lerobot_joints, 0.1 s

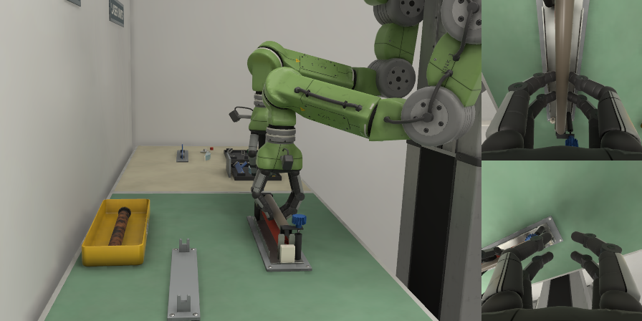R joints -1 -53 46 110 134 129 -108, 266 -194 120, 0 0 -100, -45 -89 0, 29, tips 18 -23 146, 18 23 146, -18 23 146, -18 -23 146. L joints -48 -24 30 95 136 124 0, 278 -21 64, 2 -1 -100, 100 -8 2, 12, tips 18 14 145, 18 -14 145, -18 -14 145, -18 15 145. Torso joints 825. Base. Camera 543 993 377, -18 -97 -19, -98 18 2
{"right_j1.pos": -1.3, "right_j2.pos": -53.3, "right_j3.pos": 46.2, "right_j4.pos": 109.8, "right_j5.pos": 133.6, "right_j6.pos": 129.1, "right_j7.pos": -108.2, "right_grip.pos": 23, "right_thumb_x.pos": 18.4, "right_thumb_y.pos": -22.7, "right_thumb_z.pos": 146.3, "right_index_x.pos": 18.4, "right_index_y.pos": 22.8, "right_index_z.pos": 146.3, "right_middle_x.pos": -18.4, "right_middle_y.pos": 22.7, "right_middle_z.pos": 146.4, "right_ring_x.pos": -18.4, "right_ring_y.pos": -22.7, "right_ring_z.pos": 146.3, "left_j1.pos": -48.2, "left_j2.pos": -24.0, "left_j3.pos": 29.5, "left_j4.pos": 95.4, "left_j5.pos": 136.2, "left_j6.pos": 124.1, "left_j7.pos": 0.2, "left_grip.pos": 10, "left_thumb_x.pos": 18.3, "left_thumb_y.pos": 14.5, "left_thumb_z.pos": 145.3, "left_index_x.pos": 18.4, "left_index_y.pos": -13.6, "left_index_z.pos": 145.2, "left_middle_x.pos": -18.4, "left_middle_y.pos": -13.7, "left_middle_z.pos": 145.2, "left_ring_x.pos": -18.4, "left_ring_y.pos": 14.5, "left_ring_z.pos": 145.3, "t1.pos": 825.0, "forward.pos": 0.0, "left.pos": 0.0, "turn_left.pos": 0.0}

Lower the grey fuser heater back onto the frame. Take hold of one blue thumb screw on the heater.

{"right_j1.pos": -1.3, "right_j2.pos": -53.3, "right_j3.pos": 46.2, "right_j4.pos": 109.8, "right_j5.pos": 133.6, "right_j6.pos": 129.1, "right_j7.pos": -108.2, "right_grip.pos": 23, "right_thumb_x.pos": 18.4, "right_thumb_y.pos": -22.8, "right_thumb_z.pos": 146.3, "right_index_x.pos": 18.4, "right_index_y.pos": 22.8, "right_index_z.pos": 146.3, "right_middle_x.pos": -18.4, "right_middle_y.pos": 22.8, "right_middle_z.pos": 146.4, "right_ring_x.pos": -18.4, "right_ring_y.pos": -21.9, "right_ring_z.pos": 146.2, "left_j1.pos": -48.7, "left_j2.pos": -23.4, "left_j3.pos": 29.1, "left_j4.pos": 94.6, "left_j5.pos": 135.9, "left_j6.pos": 123.7, "left_j7.pos": 0.7, "left_grip.pos": 0, "left_thumb_x.pos": 18.4, "left_thumb_y.pos": -9.7, "left_thumb_z.pos": 133.2, "left_index_x.pos": 18.4, "left_index_y.pos": 23.2, "left_index_z.pos": 121.4, "left_middle_x.pos": -18.4, "left_middle_y.pos": 21.3, "left_middle_z.pos": 125.1, "left_ring_x.pos": -18.4, "left_ring_y.pos": -21.4, "left_ring_z.pos": 123.6, "t1.pos": 825.0, "forward.pos": -0.1, "left.pos": 0.2, "turn_left.pos": 0.0}
